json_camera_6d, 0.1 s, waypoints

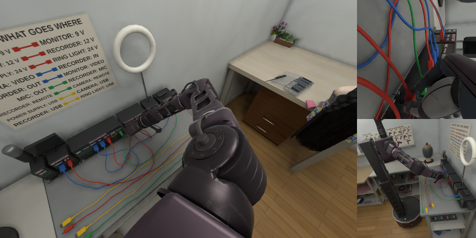R -254 66 760, -44 11 89, -73 52 -43, 2, tips 13 30 105, 13 51 106, 5 37 56, -8 35 50, -18 34 45. Base. Head -59 52. Camera 697, 0 -61 -79
{"arm": {"position": [-0.254, 0.066, 0.760], "rotation": [0.514, 0.844, 0.151, -0.734, 0.524, -0.433], "gripper": 0.002, "thumb": [0.013, 0.030, 0.105], "index": [0.013, 0.051, 0.106], "middle": [0.005, 0.037, 0.056], "ring": [-0.008, 0.035, 0.050], "little": [-0.018, 0.034, 0.045]}, "base": [0.000, 0.000, 0.000], "head": [-1.038, 0.908]}

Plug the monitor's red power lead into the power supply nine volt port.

{"arm": {"position": [-0.260, 0.059, 0.765], "rotation": [0.533, 0.832, 0.155, -0.716, 0.541, -0.440], "gripper": 0.000, "thumb": [0.013, 0.038, 0.103], "index": [0.014, 0.042, 0.104], "middle": [0.005, 0.037, 0.054], "ring": [-0.008, 0.035, 0.049], "little": [-0.018, 0.034, 0.045]}, "base": [0.000, 0.000, 0.000], "head": [-1.026, 0.909]}
